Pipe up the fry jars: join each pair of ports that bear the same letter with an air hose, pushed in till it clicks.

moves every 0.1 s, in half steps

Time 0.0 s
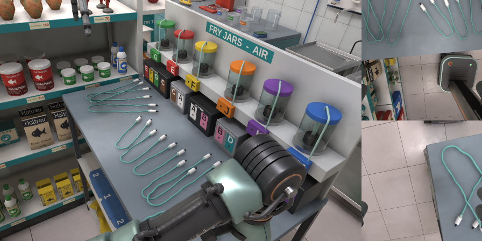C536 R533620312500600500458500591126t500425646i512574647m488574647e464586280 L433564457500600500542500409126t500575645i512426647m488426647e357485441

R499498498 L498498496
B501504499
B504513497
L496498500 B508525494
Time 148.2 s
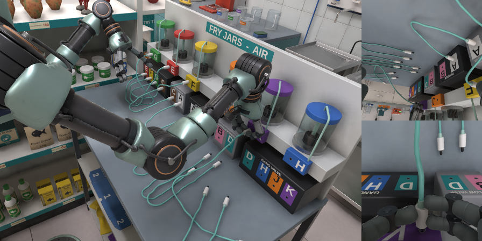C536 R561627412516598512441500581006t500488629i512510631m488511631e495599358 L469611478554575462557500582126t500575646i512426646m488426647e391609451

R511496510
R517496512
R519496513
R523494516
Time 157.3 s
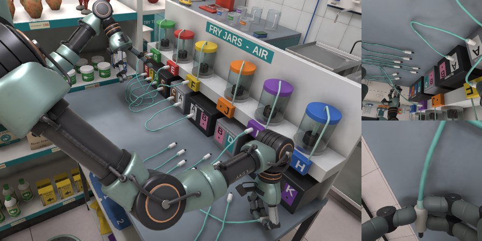C536 R569658357509597477479524595006t500487628i512509630m488510630e494601329 L469611478554575462557500582126t500575646i512426646m488426647e391609451

R526492527486468498500
R526492527486470498500
R525492526486470498500
R526492527486470498500
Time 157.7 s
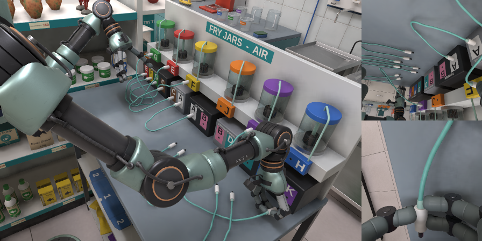C536 R575657363515594470458534584006t500487628i512509630m488510630e496600341 L469611478554575462557500582126t500575646i512426646m488426647e391609451

R529492528488468497500
R529492528488472499500
R526494523493482499500
R519494517495490498500
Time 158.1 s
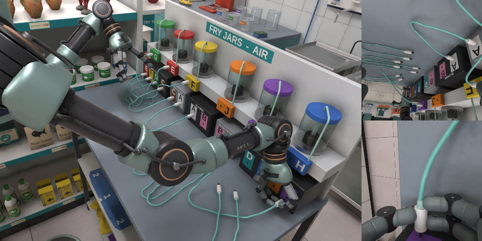C536 R583656369522592466444540573006t500487628i512509630m488510630e498597351 L469611478554575462557500582126t500575646i512426646m488426647e391609451

R506496508
hold
R496496497502500499500
hold
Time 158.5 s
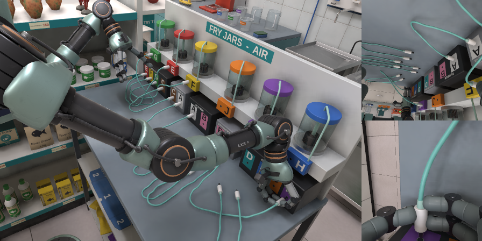C536 R583656369522591466444540572006t500487628i512509630m488510630e499596353 L469611478554575462557500582126t500575646i512426646m488426647e391609451

hold
hold
R496498502500502500500
R499498503
R502498504501502497500
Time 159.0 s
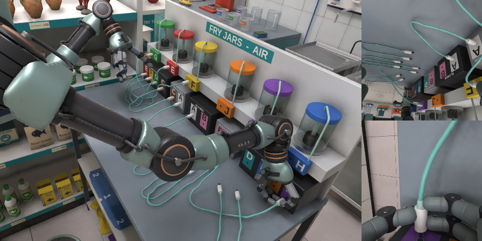C536 R583657369522591466444540573006t500487628i512509630m488510630e499595354 L469611478554575462557500582126t500575646i512426646m488426647e391609451

R502496504
R504496505
R507496505
R509494509500500500500
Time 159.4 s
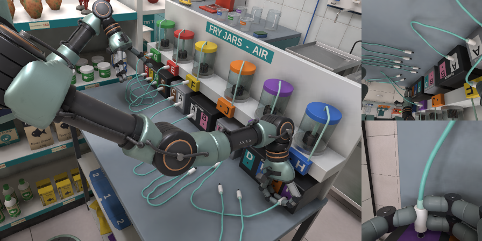C536 R585657370522591466445541573006t500487628i512509630m488510630e500594356 L469611478554575462557500582126t500575646i512426646m488426647e391609451

R512494512
R515494513
R516492515
R521492516
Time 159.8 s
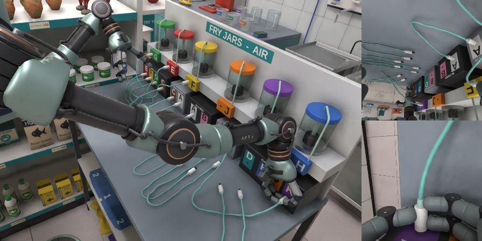C536 R586657371521591465445541573006t500487628i512509630m488511630e502589360 L468611478555575462557500582126t500575646i512426646m488426647e391609451

R523492520
R519490517
hold
hold
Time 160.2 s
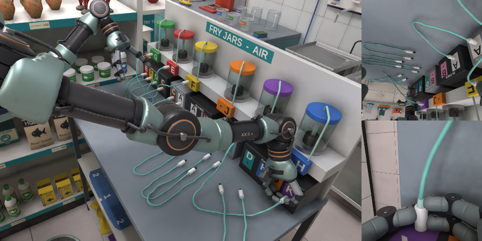C536 R587657372524591467445541573006t500487628i512509630m488511630e503586362 L467610477555575462557500582126t500575646i512426646m488426647e391609451

R516490515
hold
hold
R508492507
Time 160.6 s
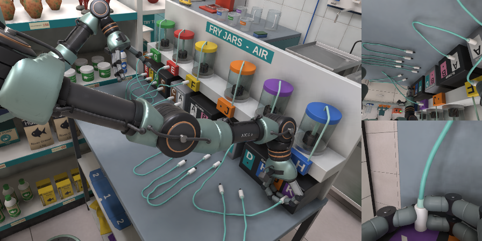C536 R587657372524591467445541573006t500487628i512509630m488511630e503586362 L467610477555575462557500582126t500575646i512426646m488426647e391609451

R500496500
R497498499
R496496500
hold
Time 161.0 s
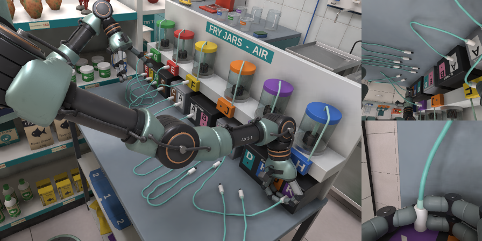C536 R587656372523591467445541573006t500487628i512509630m488510630e501591358 L469611479554575462557500582126t500575646i512426646m488426647e391609451

hold
hold
hold
Rt500514491i500488493m500487493
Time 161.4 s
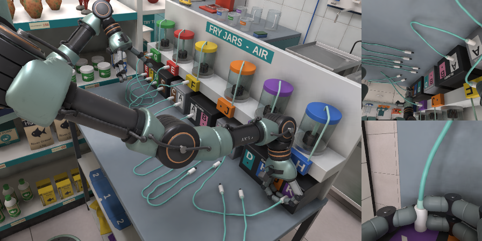C536 R587656372523591466445541573006t500487628i512509630m488510630e501591358 L469611478554575462557500582126t500575646i512426646m488426647e391609451

R497498499t500506496i500497497m500496497
Rt500496501i500507500m500505500
Rt500493502i500510501m500509501
Rt500492502i500510501m500509501
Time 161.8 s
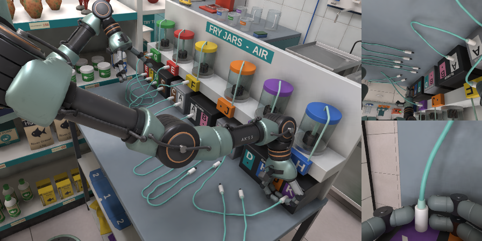C536 R587656372523591466445541573017t500482629i512516630m488517631e501591358 L469611478554575462557500582126t500575646i512426646m488426647e391609451

Rt500495501i500506501m500506501
Rt500498500i500502500m500502500
hold
R493490503501500502500t500501500
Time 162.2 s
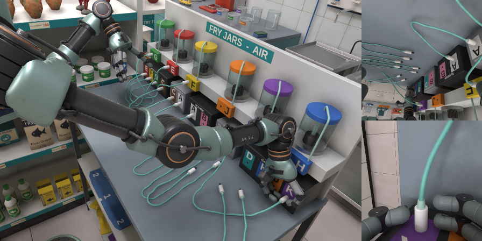C536 R587656372523591467445540573024t500479630i512520631m488520631e501591358 L469611478554575462557500582126t500575646i512426646m488426647e391609451

R485476511502498504500m500499500
R473474517508492507500
R462486523514484511500
R456500523519478513500
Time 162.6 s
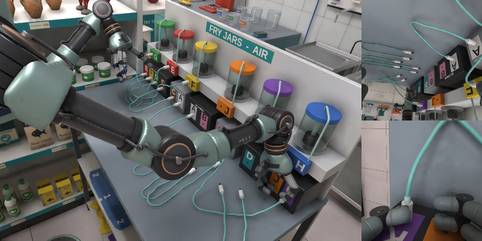C536 R581653376520595476437531571023t500480630i512520631m488519631e499595354 L469611478554575462557500582126t500575646i512426646m488426647e391609451

R458506522521478512500
R458512522520478515500
R459514522520478515500
R459514522522476514500
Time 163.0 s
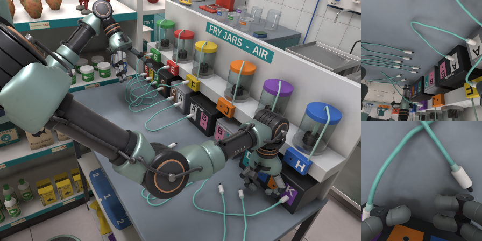C536 R572657382513599494423514562023t500480630i512520631m488519631e496600346 L469611478554575462557500582126t500575646i512426646m488426647e391609451

R459512522521478512500
R467510518519482511500
R474508515513484509500
R482504509507490505500
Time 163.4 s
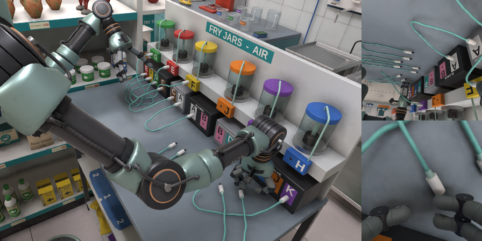C536 R566659386505600506415501552023t500480630i512520631m488519631e495602341 L469611478554575462557500582126t500575646i512426646m488426647e391609451

R491500504504496503500
hold
R497496499
hold
R494496496500494500500
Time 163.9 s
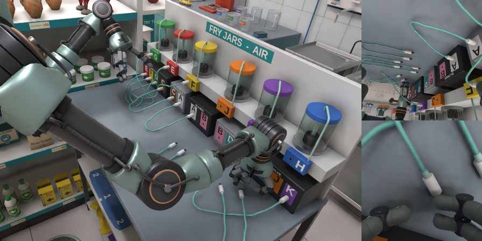C536 R566659386504600508414500551023t500480630i512520631m488519631e494602340 L469611478554575462557500582126t500575646i512426646m488426647e391609451

R490498494500484500500
R487498491500476500500
R484496490501468502500
R484496490501464502500
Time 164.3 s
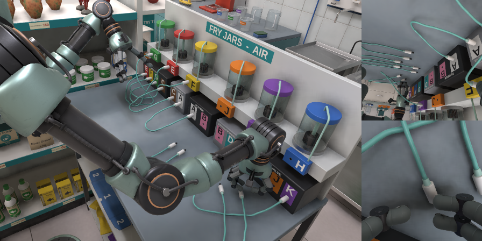C536 R563659385502600508407499536023t500480630i512520631m488519631e494602338 L469611478554575462557500582126t500575646i512426646m488426647e391609451

R483498488500464500500
R481502489500466500500
R484508490501470502500
R488514494501478502500
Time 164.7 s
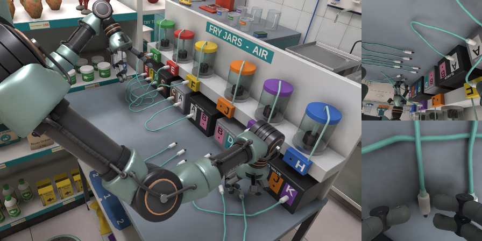C536 R560660382499600509401498511023t500480630i512520631m488519631e493603335 L469611478554575462557500582126t500575646i512426646m488426647e391609451

R494520496500490500500
R496520500
R497516499
R497508499
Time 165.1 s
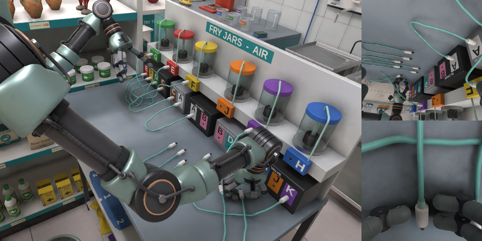C536 R560665382499600509400498506023t500480630i512520631m488519631e492604335 L469611478554575462557500582126t500575646i512426646m488426647e391609451

hold
R496498502
hold
hold
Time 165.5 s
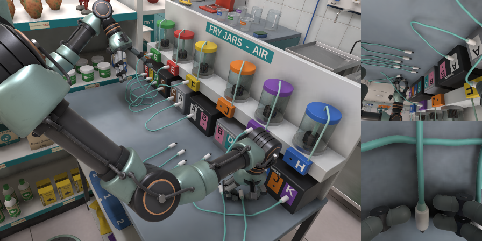C536 R560666382499600509400498506022t500480630i512520630m488519631e492604335 L469611478554575462557500582126t500575646i512426646m488426647e391609451

R497496499496500500500
R497494499491500500500
R498494501489500501500
R498498501489500501500
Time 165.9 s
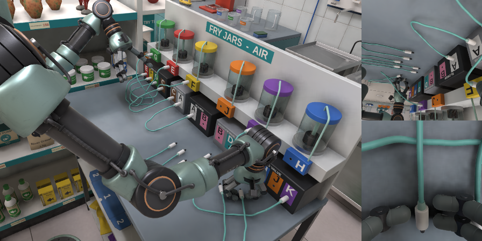C536 R560665382498600504400498506022t500480630i512520630m488519631e492604338 L469611478554575462557500582126t500575646i512426646m488426647e391609451

R498498501493500499500
hold
hold
hold
Rt500505500i500495500m500495500
